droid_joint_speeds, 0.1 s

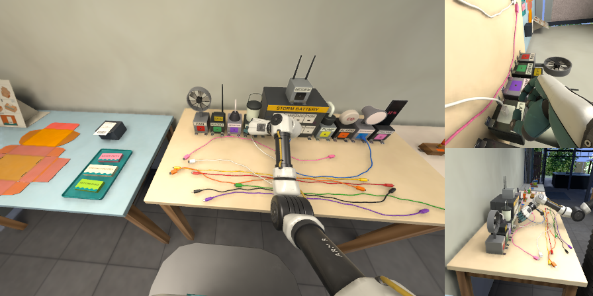R joints 43 -1 75 42 -72 -102, 696 -104 69, 73 6 -68, -2 100 8, 9, tips 18 30 107, 18 64 108, 7 44 74, -10 40 66, -21 39 60. Torso joints 333. Base. Camera 96 4 582, 67 6 -74, 8 -100 -1

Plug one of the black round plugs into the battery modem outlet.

[-0.43, 0.10, 0.90, -0.09, -0.27, 0.42, 0.91, 0.000, 0.000, 0.000, 0.000, 0.000, 0.000, 0.000, 0.000, 0.000, 0.000, 0.000, 0.000, 0.000, 0.000, 0.000, 0.000, 0.000, 0.000, 0.00]
